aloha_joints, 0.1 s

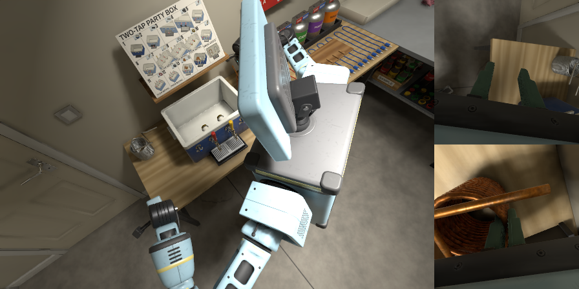R joints 99 60 -113 55 105 -67 127, 490 -595 90, 0 0 -100, 71 -70 0, 6. L joints 80 86 -56 131 -109 82 101, 412 408 308, 49 9 -86, 74 -57 36, 38. Torso joints 496. Base. Camera 32 360 1079, 33 -35 -87, -89 -43 -16
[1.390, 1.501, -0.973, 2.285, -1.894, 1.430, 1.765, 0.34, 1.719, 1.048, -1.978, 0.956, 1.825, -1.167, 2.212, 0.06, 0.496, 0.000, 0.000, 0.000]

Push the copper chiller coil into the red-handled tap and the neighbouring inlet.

[1.388, 1.505, -0.974, 2.286, -1.893, 1.425, 1.763, 0.34, 1.762, 1.073, -1.973, 0.997, 1.800, -1.203, 2.233, 0.00, 0.496, 0.000, 0.000, 0.000]
